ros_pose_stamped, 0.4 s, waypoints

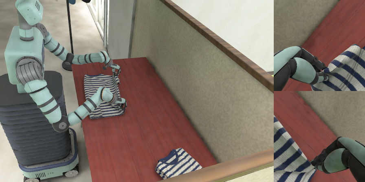R 542 -232 845, 17 0 -98, 98 0 17, 0, tips 7 38 103, 17 36 103, 3 43 107. L 580 114 863, 8 0 -100, -100 1 -8, 0, tips 12 -29 106, 21 -41 105, 4 -42 106. Base. Camera 254 -1164 1818, 29 71 -64, 95 -28 11
right_pose: {position: {x: 0.5423, y: -0.2321, z: 0.8452}, orientation: {x: 0.705, y: 0.704, z: 0.063, w: 0.060}}
right_gripper: {position: 0.0000}
right_thumb: {thumb_x: 0.0073, thumb_y: 0.0379, thumb_z: 0.1033}
right_index: {index_x: 0.0172, index_y: 0.0356, index_z: 0.1031}
right_middle: {middle_x: 0.0031, middle_y: 0.0429, middle_z: 0.1069}
left_pose: {position: {x: 0.5802, y: 0.1143, z: 0.8630}, orientation: {x: -0.705, y: 0.708, z: -0.028, w: 0.029}}
left_gripper: {position: 0.0000}
left_thumb: {thumb_x: 0.0123, thumb_y: -0.0293, thumb_z: 0.1056}
left_index: {index_x: 0.0208, index_y: -0.0412, index_z: 0.1053}
left_middle: {middle_x: 0.0037, middle_y: -0.0420, middle_z: 0.1060}
base: {forward: 0.0000, left: 0.0000, turn_left: 0.000}

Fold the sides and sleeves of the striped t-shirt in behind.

right_pose: {position: {x: 0.5319, y: -0.2317, z: 0.8508}, orientation: {x: 0.703, y: 0.703, z: 0.080, w: 0.077}}
right_thumb: {thumb_x: 0.0143, thumb_y: 0.0509, thumb_z: 0.0984}
right_index: {index_x: 0.0162, index_y: 0.0288, index_z: 0.0992}
right_middle: {middle_x: 0.0036, middle_y: 0.0337, middle_z: 0.1016}
left_pose: {position: {x: 0.5555, y: 0.1171, z: 0.8796}, orientation: {x: -0.704, y: 0.707, z: -0.046, w: 0.045}}
left_gripper: {position: 0.0004}
left_thumb: {thumb_x: 0.0145, thumb_y: -0.0503, thumb_z: 0.0976}
left_index: {index_x: 0.0159, index_y: -0.0292, index_z: 0.0994}
left_middle: {middle_x: 0.0041, middle_y: -0.0347, middle_z: 0.1021}
